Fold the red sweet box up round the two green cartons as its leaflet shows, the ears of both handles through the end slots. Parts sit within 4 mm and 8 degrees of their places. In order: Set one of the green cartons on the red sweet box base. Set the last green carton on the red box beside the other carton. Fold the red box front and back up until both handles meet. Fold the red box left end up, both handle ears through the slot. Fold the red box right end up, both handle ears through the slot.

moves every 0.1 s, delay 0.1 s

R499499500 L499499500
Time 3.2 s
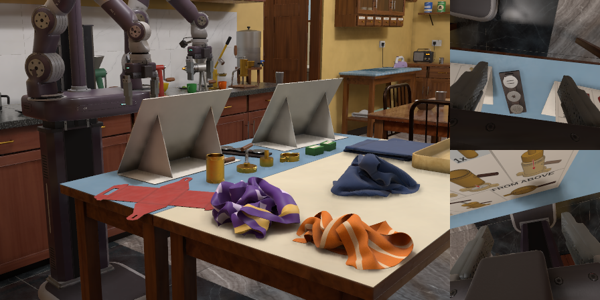C512 R431554691500600500428500430094e377454701 L474544796500600500572500569094e422445777

R499497500 L499497500
R499492500e500492500 L499491499e500492500
R499484499e501484500 L499484499e500483500
R499478499e500478500 L498477500e500478500
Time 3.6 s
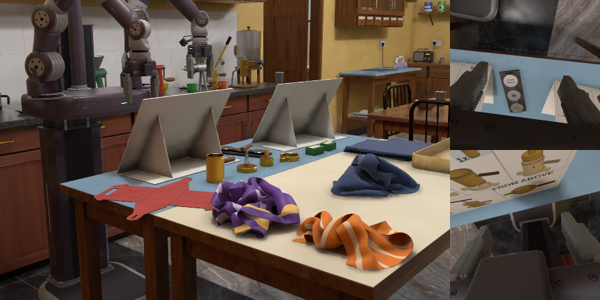C512 R431550691500600500428500430094e377451701 L475540796500600500572500569094e422442777

R499473500e498477500 L498473500e497478499
R499473500e497477501 L499473500e497478499
R498478500e499479500 L499477499e500479500
R498479499e500479500 L499478499e500479500
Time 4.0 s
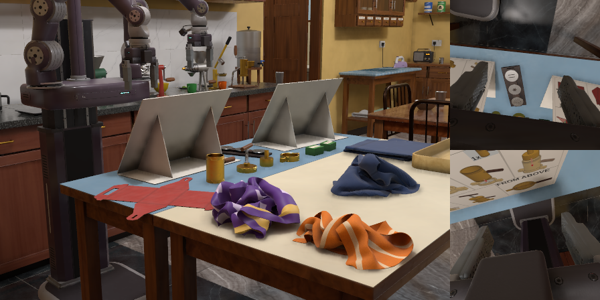C512 R431540691500600500428500430094e376441702 L474529796500600500572500569094e421433777

R499478499e500479500 L499478500e500479500
R499479500e500479500 L499479500e500479500
R499480500e501480500 L499480499e501480500
R499480500e501480500 L499480499e501480500
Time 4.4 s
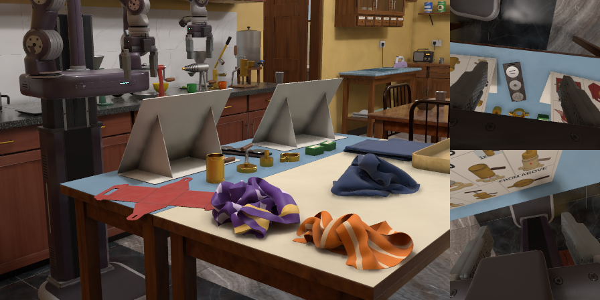C512 R431531691500600500428500430094e376432702 L474520796500600500572500569094e421424777

R499484499e502481499 L499483500e503480501
R499491499e503487499 L498491500e504485501
hold
R499499500
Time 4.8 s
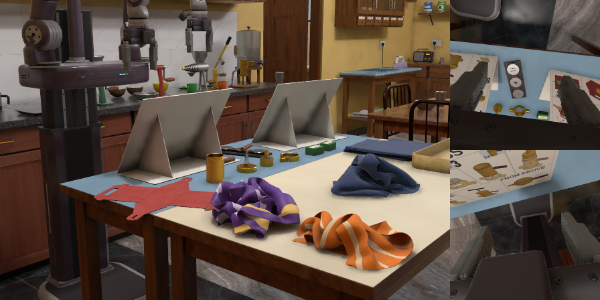C512 R431527691500600500428500430094e377427701 L474516796500600500572501569094e422418777

hold
hold
hold
B500502500
B501507501
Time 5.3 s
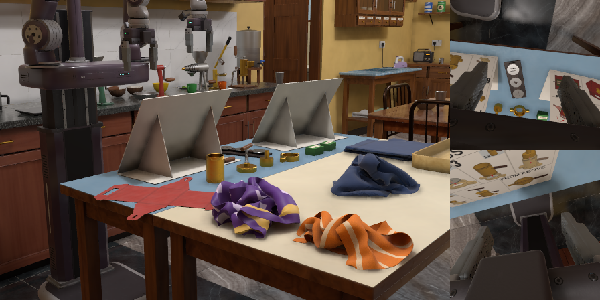C512 R431527691500600500428500430094e377427702 L474516796500600500572500569094e422418777

L500499500 B503514501
B504521501
B506528502
B507534503
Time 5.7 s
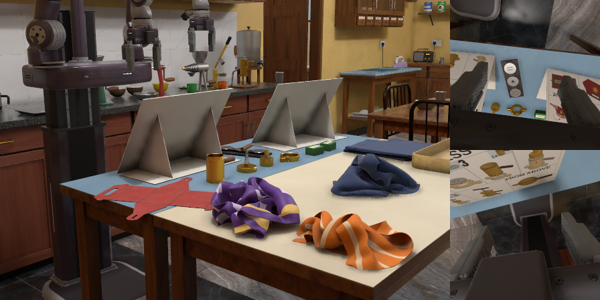C512 R436526694501600500429500430094e385427706 L479516800500600500572500570094e429418782

B508540503
B509546503
B510551504
B510556505
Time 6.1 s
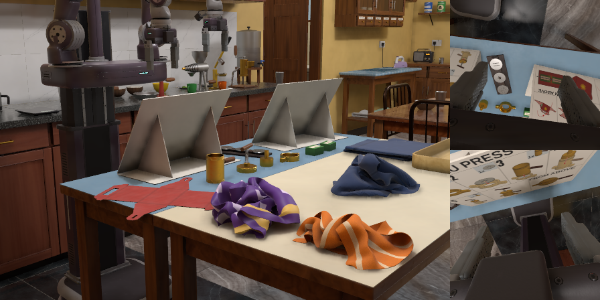C512 R452526705500600500429500429094e402427717 L495516811500600500571500570094e445418793

B511560505
B512563505
B513565505
B513568505
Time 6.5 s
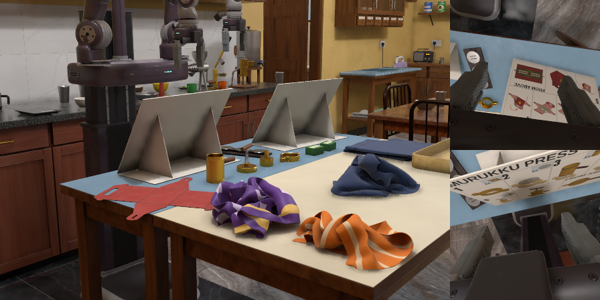C512 R475526721500600500430500428094e425427732 L516516828500600500570500571094e467418809

B513570505
B513570505
B513569505
B513568505
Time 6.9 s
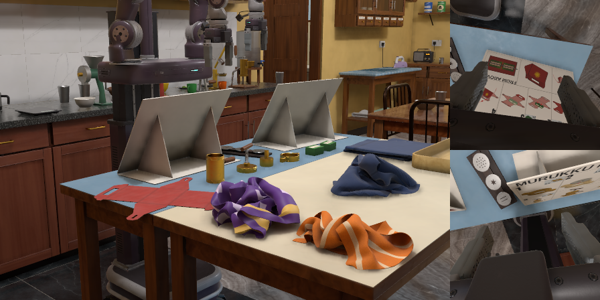C512 R501527740500600500432500427094e451427750 L541516847500600500569501572094e492418828

B513566505
B513565505
B512561505
B511557505
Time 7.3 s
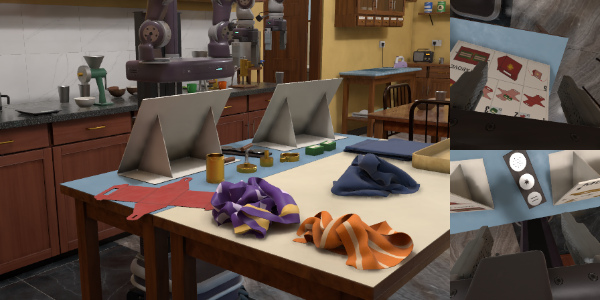C512 R526527757500600500433500426094e474427767 L563516865500600500568500573094e514418845

B510553504
B509548503
B508542503
B507536503
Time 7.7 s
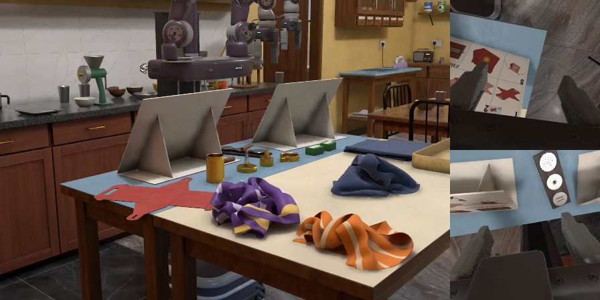C512 R545527772500600500433500425094e492427779 L581516880500600499567501574094e531418858

B506531503
B504524502
B503516501
B502509500
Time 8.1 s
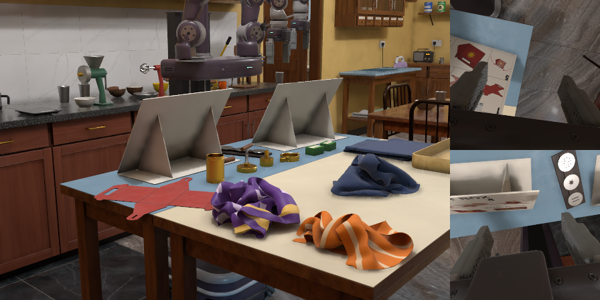C512 R555527779500600500434500425094e501427786 L590516888500600499567501575094e539418865

hold
hold
hold
hold
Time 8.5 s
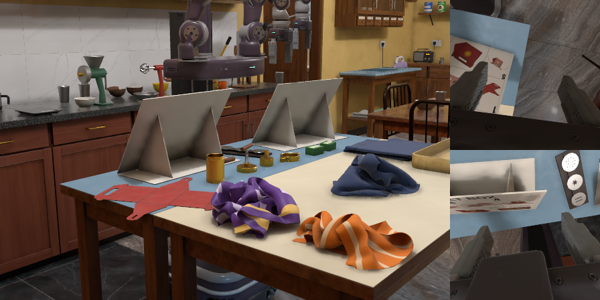C512 R555526780500600500434500425094e501427787 L591516888500600500567500575094e540418866

hold
hold
hold
hold
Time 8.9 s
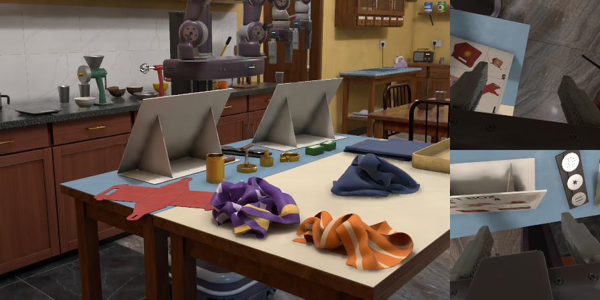C512 R556526780500600500434500425094e501427787 L591516889500600499567501575094e540418866

R503499495500496499478 L501499488499504500478
R508499491500492498500 L504499476499508500500
R513500486500489498500 L508499463498511499500
R516500482500489498500 L510499453498511499500
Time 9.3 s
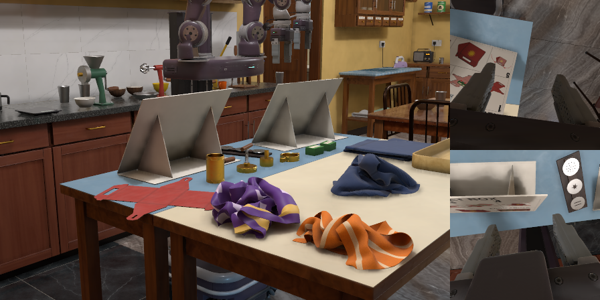C512 R558526778502600500440501420072e503428785 L592516882500600499572501569072e540418864

R521500479500488498500 L512499444498512500500
R524500476500488498500 L513499439497512500500
R526500473500487498500 L514500437496513499500
R528501472500487497500 L513500438496513499500
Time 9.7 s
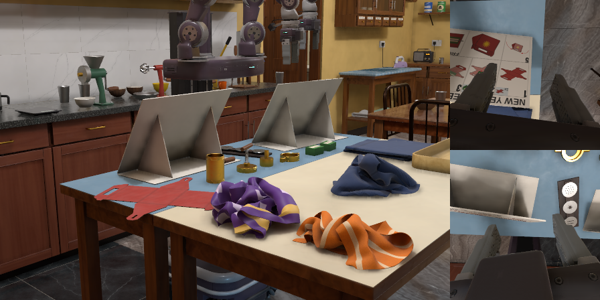C512 R568526769504600501456503410072e510432780 L598516858499600497583502556072e543418861

R528505472500486497500 L513499437496514500500
R527509473499486497500 L513499437496514500500
R525516476499486497500 L513499437496515499500
R522523479500485496500 L512499437496515499500
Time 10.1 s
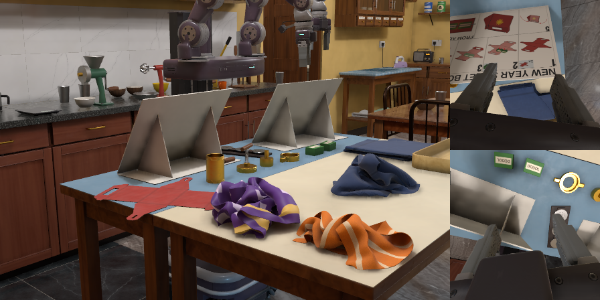C512 R580530757507600502475504403072e520440773 L604516832499600494593504538072e552420854

R516530484500485496500 L512499438495515499500
R510535489499485496500 L512499438495515500500
R506538494499485497500 L512502438496515500500
R502539498500485497500 L512508440496515499500
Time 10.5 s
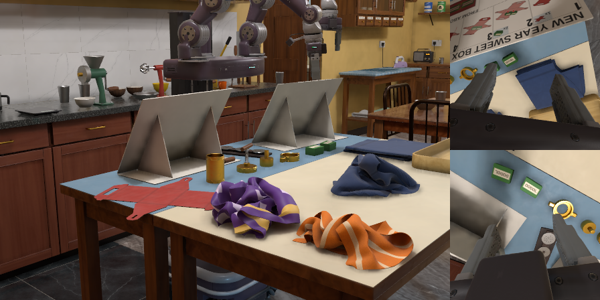C512 R587543751510599504498505400072e527450768 L609516806497599490599505516072e561426842

R500540500500485496500 L511521445496515499500
R499540501500485496500 L509534453496515499500
R499539501500485497500 L505547468496515499500
R499540502500485497500 L502556482496515499500
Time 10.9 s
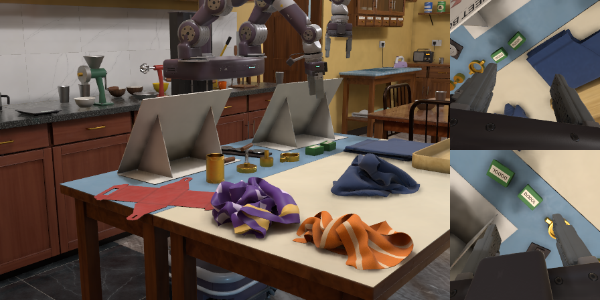C512 R588561750513599507521505402072e532460765 L614527784495599487600505493072e572437828

R500539503500486497500 L500560493496514499500
R499539503500486497500 L499562498496514499500
R500538503499486497500 L498562500497514499500
R501536503499487497500 L497561500497513499500
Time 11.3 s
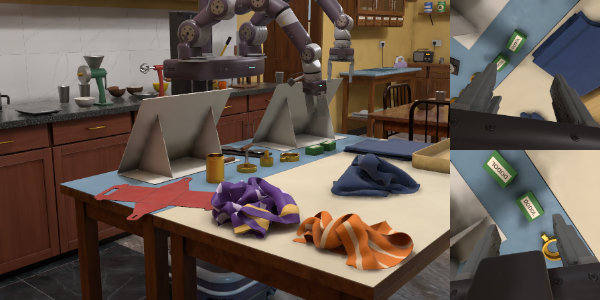C512 R588578751514598510541504409072e536472762 L614553781492598484596504472072e581450821

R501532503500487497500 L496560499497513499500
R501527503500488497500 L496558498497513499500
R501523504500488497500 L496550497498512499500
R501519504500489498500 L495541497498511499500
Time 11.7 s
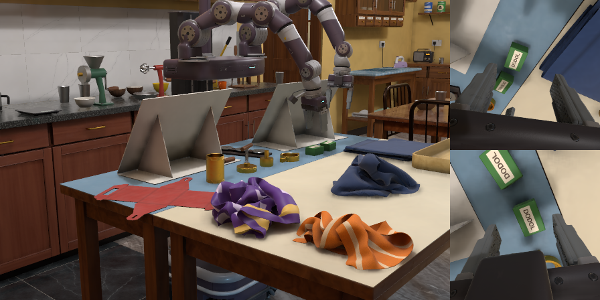C512 R589591752516598513558502418072e538483761 L613578780489598483589502454072e588468816

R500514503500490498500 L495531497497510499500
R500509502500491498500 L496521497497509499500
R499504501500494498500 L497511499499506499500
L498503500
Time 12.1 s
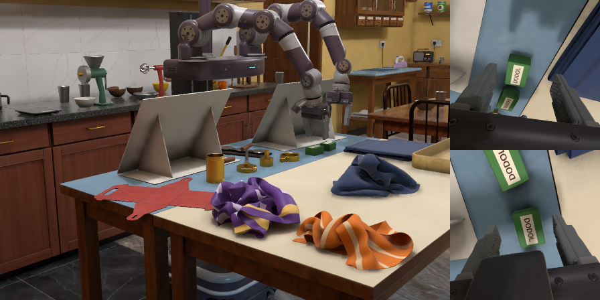C512 R590597753516598515569500428072e539488761 L612590778487597482582500442072e590476814

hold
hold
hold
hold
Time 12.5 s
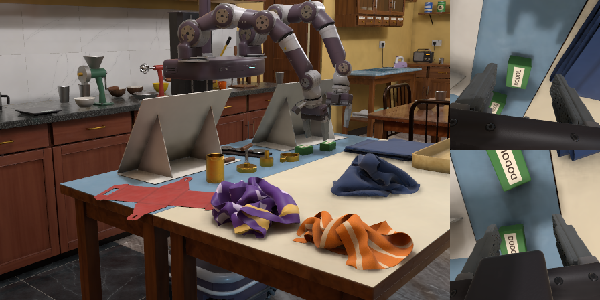C512 R590597753516597515570500428072e539488761 L612591778487598482581500441072e590476813

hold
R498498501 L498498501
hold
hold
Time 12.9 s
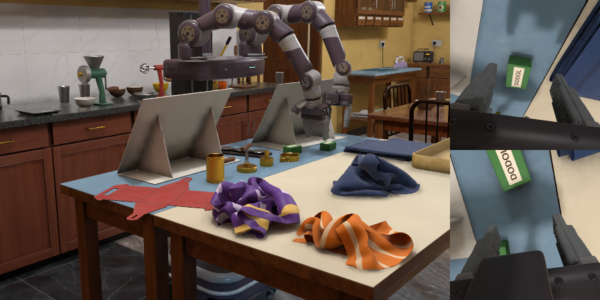C512 R590597753516597515570500428072e539487761 L612590778487598482581500441072e590476814

hold
hold
R490500499500501500500 L495504496
R479501499500503500500 L491508491
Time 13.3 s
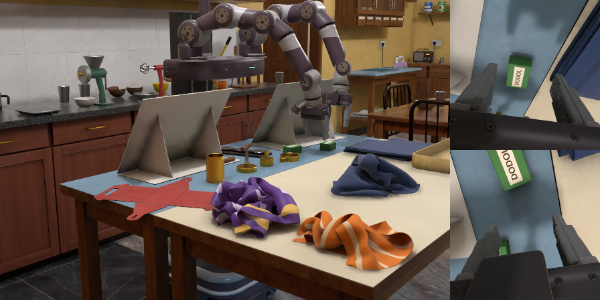C512 R589597753516597515569500428072e538487761 L611591778487597482581500441072e590477813

R468501498500504500500 L486513486499499500500
R460502498500504500500 L484516484
R455505498501504500500 L483521484
R456509498501504501500 L486524485
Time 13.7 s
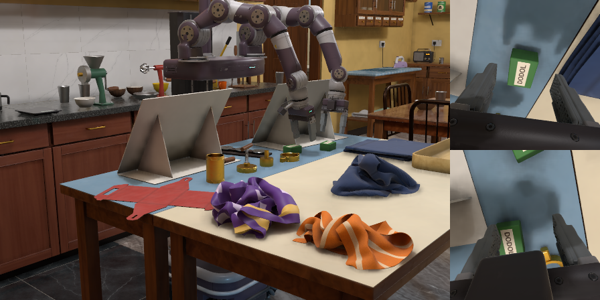C512 R573599752518597515565499424072e533482758 L605599771487597481582500442072e587483808

R470518500 L490525490
R487525503 L494523494
R497524505 L498517497
R501517504 L499512498
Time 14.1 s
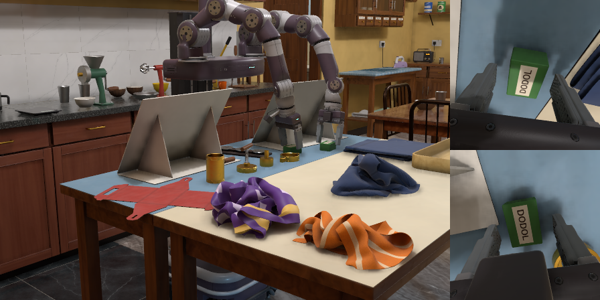C512 R566608752517597515563501423072e531488757 L602609768487597482582500442072e586493805

R501508502 L499506499
L498501500
R498499501
hold
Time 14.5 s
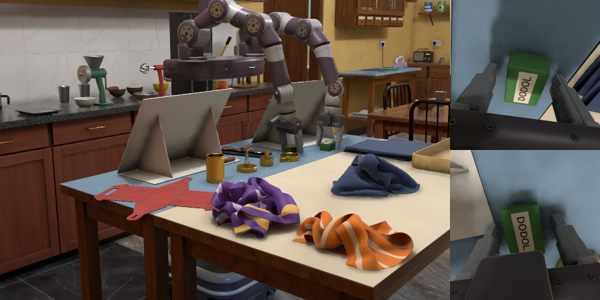C512 R566610753517597515563501423072e531490757 L602610768487597481582500442072e586494805

hold
R500499500500500500466 L499499501500499500466
hold
hold
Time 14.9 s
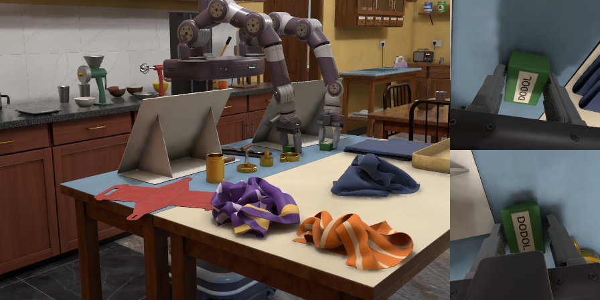C512 R566610753517597515563501423043e531490757 L602610768487597481582500443043e585494805

hold
R499498501 L499497501
R501491499499500500493 L500489501500500500493
R504482498 L501478503
R508471497 L503464505
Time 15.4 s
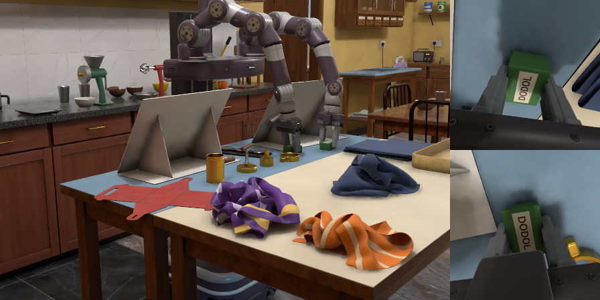C512 R567608752517598514563500423043e531487757 L603607768487597481582500443043e586490805

R510463497 L504453507
R512455497 L507445510500501500500
R513450499501500500500 L508442513500502500500
R514447501501501500500 L510441515501503501500
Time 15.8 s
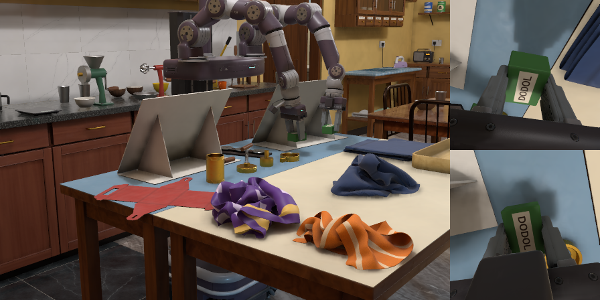C512 R572591751517598514563500422043e530472759 L605587771488597480582499442043e585471811

R513447504500502500500 L512441517501505501500
R512447507 L514442518501507501500
R512447509500502500500 L515443520501507500500
R511447511 L515444523501507500500
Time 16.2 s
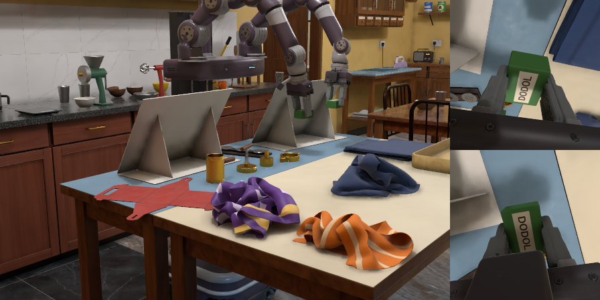C512 R577569753518597513561499421043e527457764 L611563778486597482577499436043e583454820

R511447514501502500500 L514446526501507500500
R509449518501502500500 L512451534501508501500
R508452524500502501500 L509458544500508501500
R505459534500502501500 L503471553500508500500
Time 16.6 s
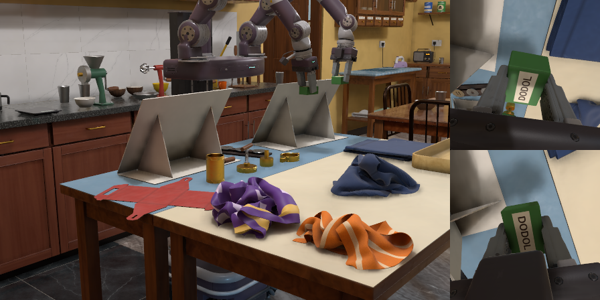C512 R582548759519597513558499419043e521444771 L617541790484597483570499428043e580442832

R502468542500503500500 L499483559501508500500
R498479548 L495492562501508500500
R496489549501502500500e496495514 L493498560501508500500e499487526
R494496545501502500500 L492501555502507500500
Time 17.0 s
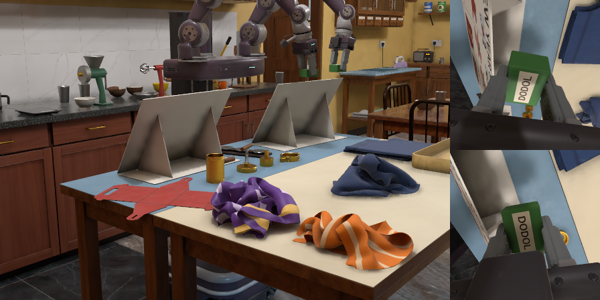C512 R582536777519598511556499417043e517438782 L617535815483597484561498421043e577435845

R494500539501502500500 L493502548502507501500
R494502531501502500500 L494502538501506501500
R495501524 L495501529501505500500
R497500513 L496500516501504500500
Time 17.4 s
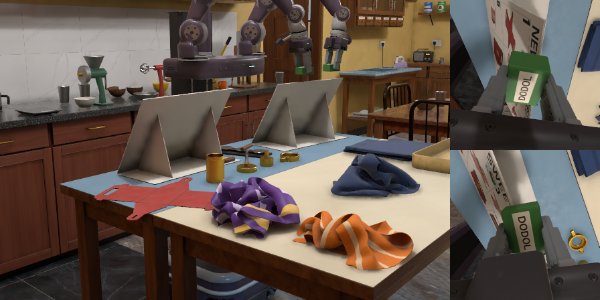C512 R581536793519598511553500415043e515437789 L615536834481597486554499416043e577433853

R498499504
Re503497500 Le501502500
hold
hold
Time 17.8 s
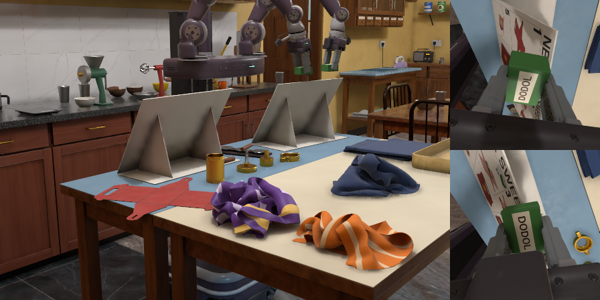C512 R580536795519597512553500415043e516436789 L615537836480597488552500414043e577433853

hold
L498498501
hold
hold
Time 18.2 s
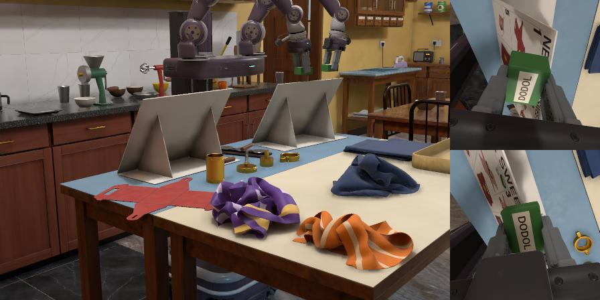C512 R580537795519597512553500415043e516436789 L615537837480597488552500414043e577433853

R497499499 L498498500
hold
R498499500
hold
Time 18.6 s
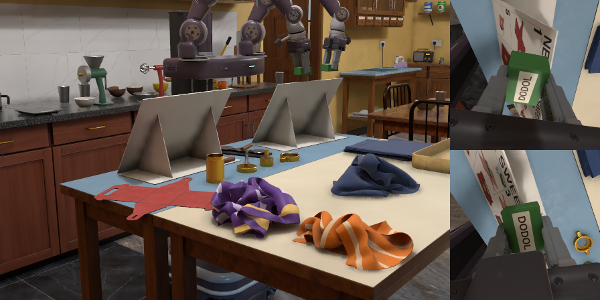C512 R580537795519597512553500415043e516436789 L615536837480597488552500414043e577433853

hold
hold
B499497501
B497493502
R497498499500501499500 B495489502
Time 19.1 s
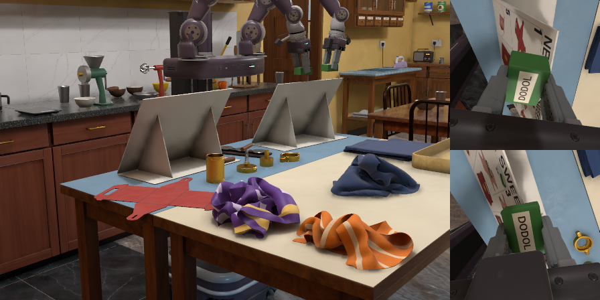C512 R579537795519598512553500415043e515436789 L614537836480597488552500415043e575433853

R496498499 B493485503
B492482504
B491479505
B489475506
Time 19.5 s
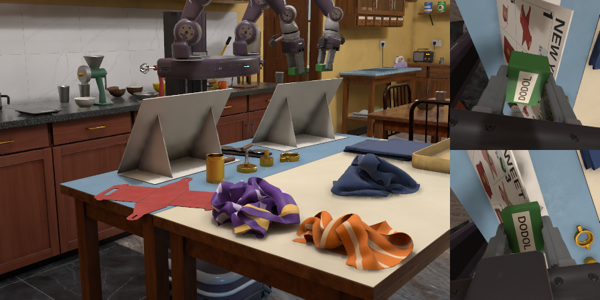C512 R572536792519597512553500415043e508436786 L606536834481597488553500415043e568433850

B488471507
B487468508
L497498499 B485465508
B483462509
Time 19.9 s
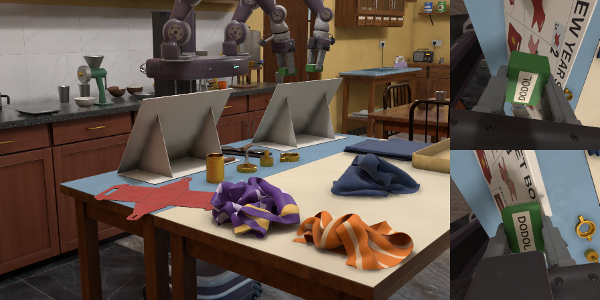C512 R560537788519597512555500417043e496436780 L593536831481597487555500416043e554433846

B482458510
B481455510
B480453510
B478450512
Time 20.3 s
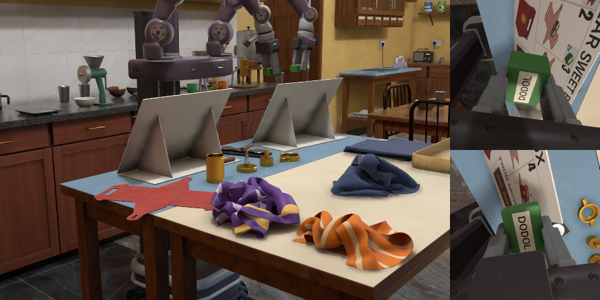C512 R543537781519597513558500418043e479436771 L575536825481597487557500418043e535433839

B477447513
B477445513
B476443513
B475441513
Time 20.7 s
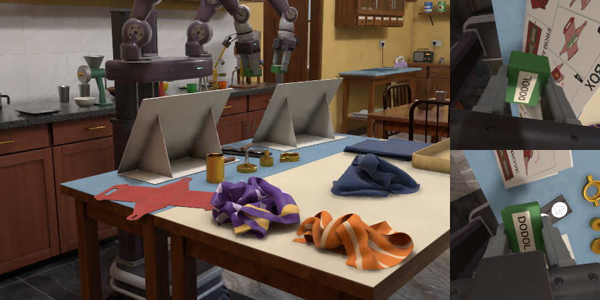C512 R522537772518597514561500421043e458436760 L552536817482597486560500420043e512433830

B474438514
B473436515
B472435515
B472434515
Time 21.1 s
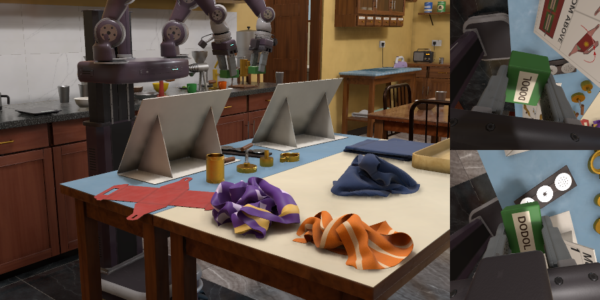C512 R498537761518597515564500423043e435436746 L526536807482597485564500423043e486433818

B471432516
B471431516
B471431516
B470430517
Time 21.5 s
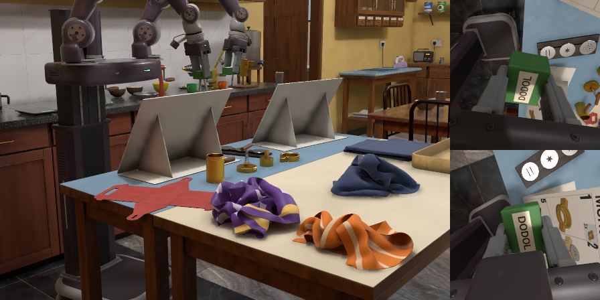C512 R473537747517597515568500426043e411436729 L499536795483597484567500426043e458433804

B470429517
B470428516
B470429516
B470428517
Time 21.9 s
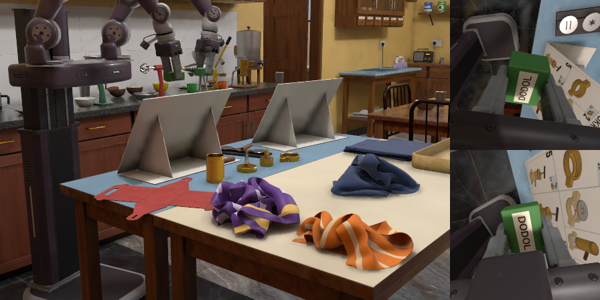C512 R447537732516597516571500430043e386436711 L471536781484597483571500430043e430433788

B470429517
B470429516
B471430516
B471431516
